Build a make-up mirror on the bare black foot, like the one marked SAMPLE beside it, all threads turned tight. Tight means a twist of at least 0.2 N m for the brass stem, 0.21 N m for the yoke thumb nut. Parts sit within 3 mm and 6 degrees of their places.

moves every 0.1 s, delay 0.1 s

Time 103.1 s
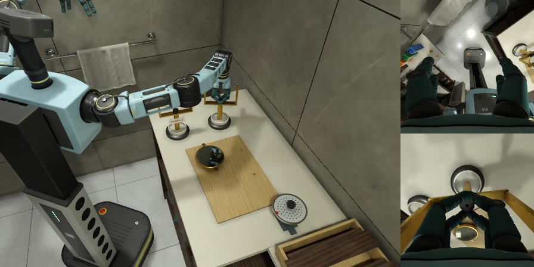C544 R524709519500600500588500452000t520498629i519504630m481503628r481497629e488647451 L367618565500600500594500467112t519566631i519434631m481434631r481566631e322600514

R498498499500581500500
R498498499500581500500
R498497499500581500500
R498497499500581500500e499497503
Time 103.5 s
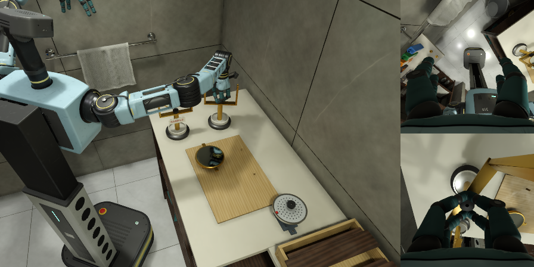C544 R524709519500600500530500405000t519498629i519504630m481503629r481497629e488647451 L367618565500600500594500467112t519566631i519434631m481434631r481566631e322600514

R498498499500581500500
R498498499500581500500
R499498499500580500500
R499497499499580500500
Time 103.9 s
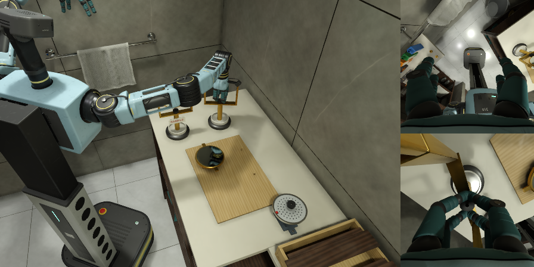C544 R524709519500600500438500422000t519498629i519504630m481503629r481497629e488647451 L367618565500600500594500467112t519566631i519434631m481434631r481566631e322600514

R499497499499581500500
R498498499500581500500e499496505
R498498499500581499500
R498498499500581500500
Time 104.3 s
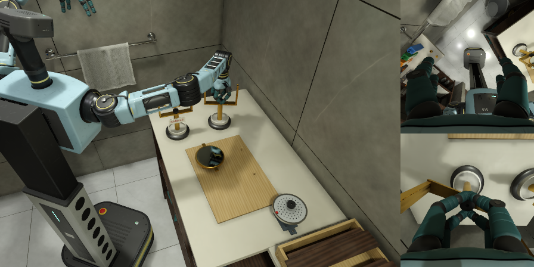C544 R524709519500600500401500486000t519498628i519504630m481503629r481497629e487646451 L367618565500600500594500467112t519566631i519434631m481434631r481566631e322600514

R498497499500581500500
R498497499500581500500
R498498499500581500500
R498498499500580500500
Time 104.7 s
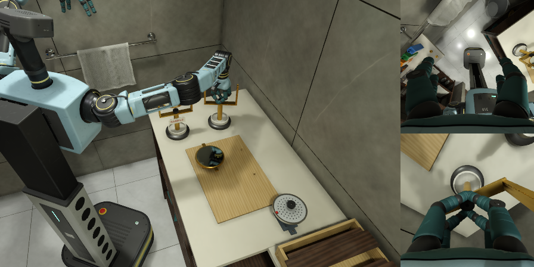C544 R524709519500600500433500574000t519498628i519504630m481503628r481497629e487646452 L367618565500600500594500467112t519566631i519434631m481434631r481566631e322600514

R498498499500580500500e498496504
R498498499500577500500
R498497499500557500500
hold
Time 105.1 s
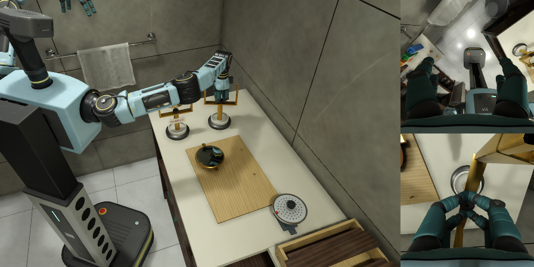C544 R524709519500600500497500600000t519498628i519505630m481503628r481497629e487644452 L367618565500600500594500467112t519566631i519434631m481434631r481566631e322600514

R498497499500514500500
Rt499516490i500471479m500474482r500526481
Rt499514492i500474482m500478485r500523484
hold
